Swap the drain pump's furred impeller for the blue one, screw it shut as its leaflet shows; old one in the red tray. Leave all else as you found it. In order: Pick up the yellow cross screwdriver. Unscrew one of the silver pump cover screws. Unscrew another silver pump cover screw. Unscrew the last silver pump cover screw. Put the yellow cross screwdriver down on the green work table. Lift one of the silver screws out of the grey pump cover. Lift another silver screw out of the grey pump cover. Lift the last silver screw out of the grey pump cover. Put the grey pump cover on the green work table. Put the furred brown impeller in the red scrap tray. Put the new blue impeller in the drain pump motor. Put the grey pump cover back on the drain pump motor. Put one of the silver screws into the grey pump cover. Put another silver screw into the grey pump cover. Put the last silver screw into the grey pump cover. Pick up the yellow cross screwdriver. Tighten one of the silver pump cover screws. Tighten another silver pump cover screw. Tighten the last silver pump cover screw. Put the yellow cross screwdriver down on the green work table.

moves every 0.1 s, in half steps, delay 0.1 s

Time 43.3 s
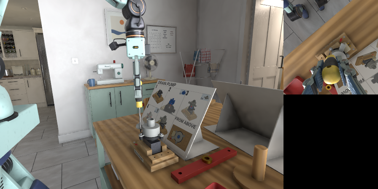C511 R496529392500600500505500600030e425417362

R502500504500620500500
R502500504500618500500
R504500502500620500500
R504500502500618500500
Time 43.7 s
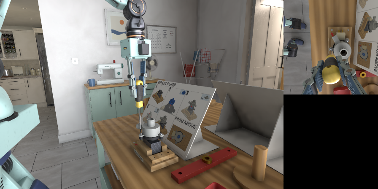C511 R496529393500600500581500558030e424417365

R504498500500620500500
R504498498500620500500
R504500498500620500500
R504500498500620500500
